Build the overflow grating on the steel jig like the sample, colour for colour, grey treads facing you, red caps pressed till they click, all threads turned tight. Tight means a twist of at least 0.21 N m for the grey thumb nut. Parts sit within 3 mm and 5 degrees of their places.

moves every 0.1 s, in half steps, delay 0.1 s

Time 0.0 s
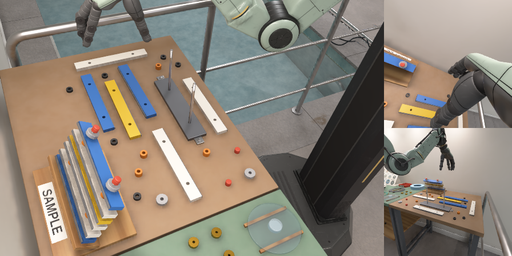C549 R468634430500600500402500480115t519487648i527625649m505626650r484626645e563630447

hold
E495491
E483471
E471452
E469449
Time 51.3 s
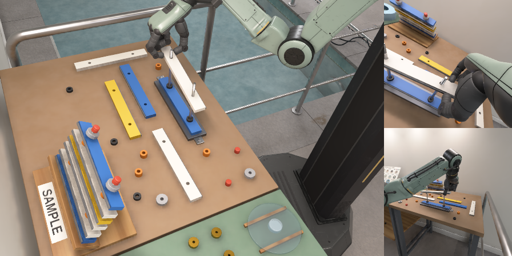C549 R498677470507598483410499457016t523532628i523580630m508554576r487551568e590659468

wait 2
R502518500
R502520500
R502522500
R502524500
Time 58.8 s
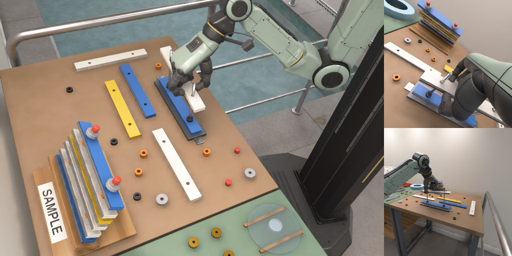C549 R514681437503600494410501457015t523534629i523581633m508554575r486551567e612665454

R503478496
hold
R503478496
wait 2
R502490498t501510496i502488494
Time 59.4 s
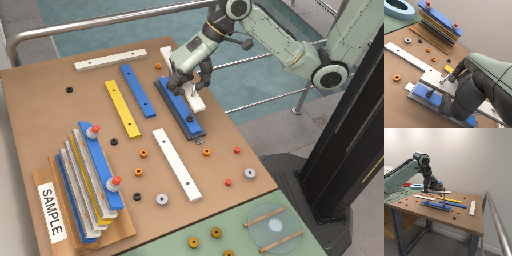C549 R514680437504600495410502457015t522534629i523581633m508554575r486551567e612665454

R502500500t501500500i500499500
R502500500t500499500i500501500
hold
Rt500499500i500500499
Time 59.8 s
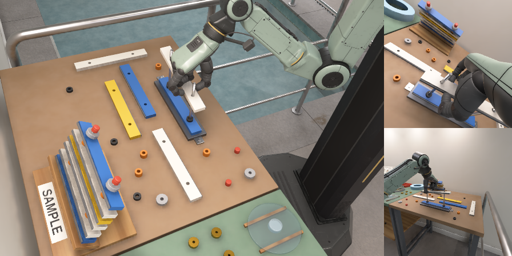C549 R514680437503600494410500457017t523533629i522583633m508554575r486551567e612665454

R500498500t500499500
R500490500t500494502i500504499m500500501r500500501
R500482498502500500500t499491501i499508498m500499506r500498506
R503466495509500504500t499491501i499509498m500499507r501497508
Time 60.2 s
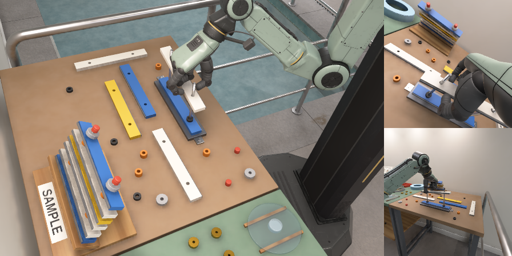C549 R514679437503600494410500457023t522528630i522586632m508554576r486551568e612665454

R504454489519500508500t500496499i500504499m500500507r501497508
R508454479530500514500t500499499i500500499m500500507r501499506
R512460470537500518500i500498500m500499506r500500504
R515478464539500518500m500499505
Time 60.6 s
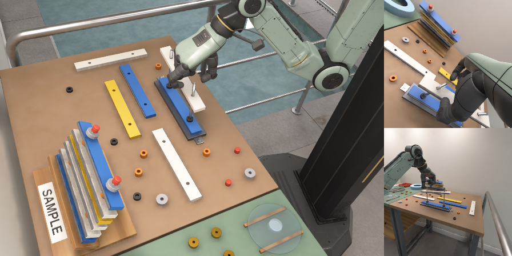C549 R515670434495599512410500457031t522522629i522591630m508553586r487548578e611665452

R518498463539498518500i500499500
R517514465537496518500r500500501
R517530469535498517500
R516544473531500517500
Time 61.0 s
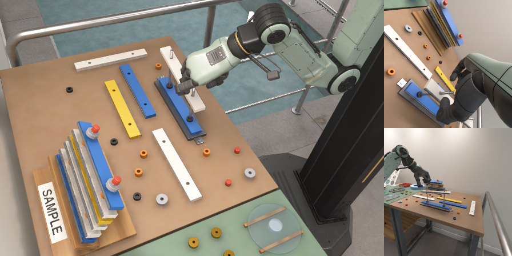C549 R518670428481590539410500456030t522523629i522590630m508552589r487548579e617666450

R509544484522500511500
R503538495511500506500
R500532500
R499528504
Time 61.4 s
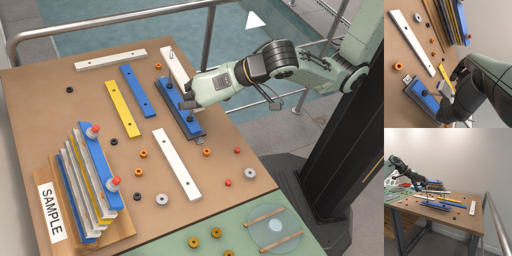C549 R519679425475582552410500457030t522523629i522590630m508552589r487548580e624666453

R499526504
R499524504
R500516502
R500512502
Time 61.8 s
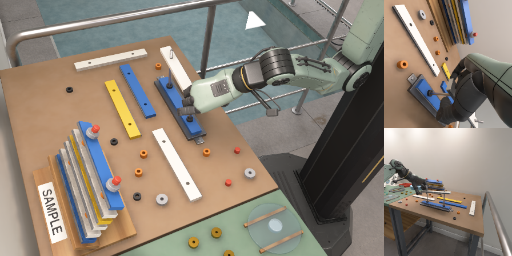C549 R519684426475582552410500457030t522523629i522590630m508552589r487548580e627666455

hold
hold
Rt500501500i500498500
Rt501505500i501495500
hold
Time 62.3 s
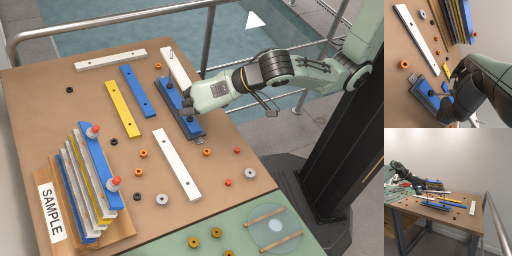C549 R519685426475582551410499457029t522523629i522590630m508552588r487548580e627666455

Ri501495500
Rt500503500i500495500
Rt500503500i500495500
Rt500503500i501495500
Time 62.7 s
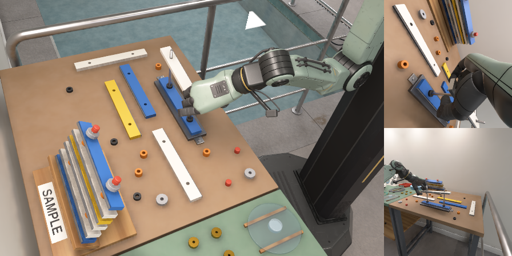C549 R519685426475582551410499457021t522528629i523583630m508552588r487548580e627666455

Rt500503500i500498500
Rt500503500i500501500
Rt500503500
Rt500503500
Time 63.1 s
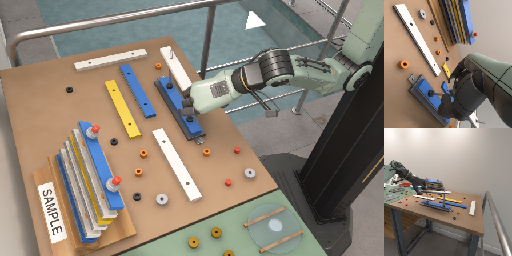C549 R519685426475582551410499457016t523532629i523581631m508552588r487548580e627666455

Rt500503500
Rt500503500
hold
Rt500502500
